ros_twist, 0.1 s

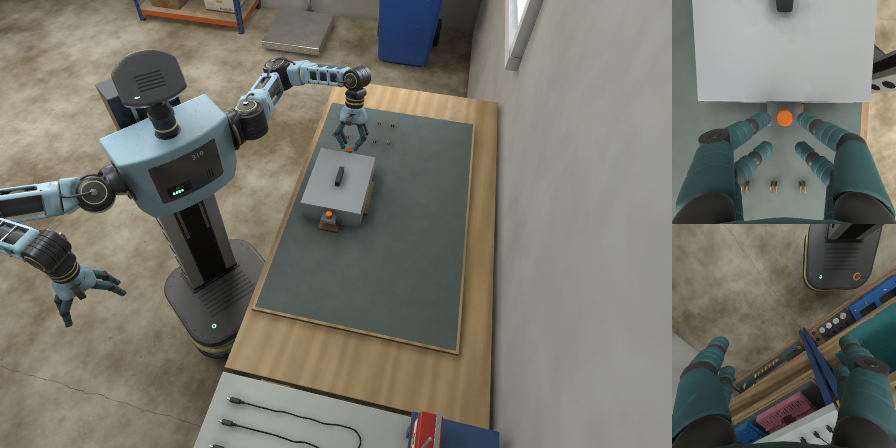R 295 -369 144, 0 0 -100, 0 100 0, 112, tips 19 -66 131, 19 66 131, -19 66 131, -19 -66 131. L 211 515 90, 18 -23 -96, -79 -61 0, 26, tips 18 21 131, 19 -21 131, -19 -21 131, -19 21 131. Base. Camera 1062 -236 1135, -47 38 -80, 62 78 1

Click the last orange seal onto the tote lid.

right_twist: {linear: {x: 0.000, y: 0.000, z: 0.000}, angular: {x: 0.00, y: 0.00, z: 0.00}}
right_gripper: {position: 0.112}
right_thumb: {thumb_x: 0.000, thumb_y: 0.000, thumb_z: 0.000}
right_index: {index_x: 0.000, index_y: 0.000, index_z: 0.000}
right_middle: {middle_x: 0.000, middle_y: 0.000, middle_z: 0.000}
right_ring: {ring_x: 0.000, ring_y: 0.000, ring_z: 0.000}
left_twist: {linear: {x: 0.002, y: -0.001, z: 0.024}, angular: {x: 0.53, y: 0.42, z: 0.01}}
left_gripper: {position: 0.026}
left_thumb: {thumb_x: 0.000, thumb_y: 0.000, thumb_z: 0.000}
left_index: {index_x: 0.000, index_y: 0.000, index_z: 0.000}
left_middle: {middle_x: 0.000, middle_y: 0.000, middle_z: 0.000}
left_ring: {ring_x: 0.000, ring_y: 0.000, ring_z: 0.000}
cmd_vel: {linear: {x: 0.000, y: 0.000}, angular: {z: 0.00}}
